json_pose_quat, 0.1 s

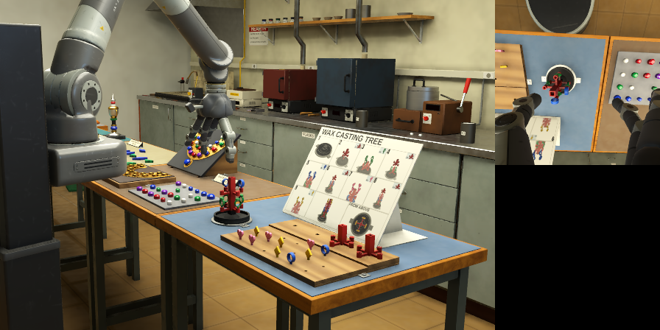R 566 56 190, 1 1 -100, 21 98 1, 131, tips 0 -79 176, 30 125 157, 0 75 178, -30 124 157. Base. Camera -616 -1223 480, 71 68 -19, 70 -72 1
{"arm": {"position": [0.566, 0.056, 0.190], "rotation": [0.003, 0.106, 0.994, 0.003], "gripper": 0.131, "thumb": [0.000, -0.079, 0.176], "index": [0.030, 0.125, 0.157], "middle": [0.000, 0.075, 0.178], "ring": [-0.030, 0.124, 0.157]}, "base": [0.000, 0.000, 0.000]}

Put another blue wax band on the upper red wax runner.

{"arm": {"position": [0.558, 0.007, 0.179], "rotation": [0.004, 0.106, 0.994, 0.006], "gripper": 0.114, "thumb": [0.000, -0.072, 0.176], "middle": [0.000, 0.063, 0.178], "ring": [-0.030, 0.124, 0.158]}}
